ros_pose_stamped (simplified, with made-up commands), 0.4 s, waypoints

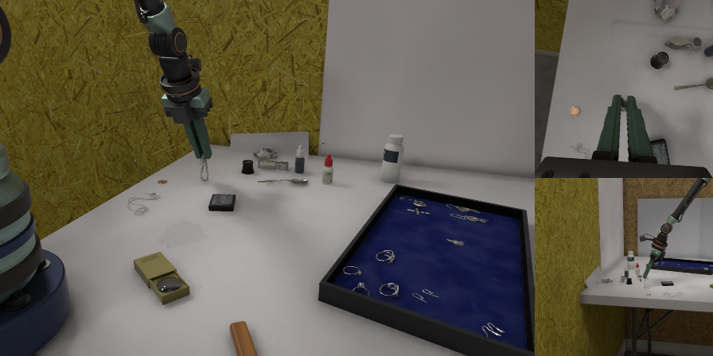R 462 7 807, 41 1 -91, 15 -99 6, 8. Camera -188 -404 1038, 87 36 -35, 39 -92 2
pose: {position: {x: 0.4624, y: 0.0074, z: 0.8070}, orientation: {x: 0.975, y: 0.079, z: 0.207, w: 0.014}}
gripper: {position: 0.0077}

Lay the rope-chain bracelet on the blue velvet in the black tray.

pose: {position: {x: 0.4609, y: 0.0012, z: 0.8318}, orientation: {x: 0.971, y: 0.075, z: 0.227, w: 0.018}}
gripper: {position: 0.0057}
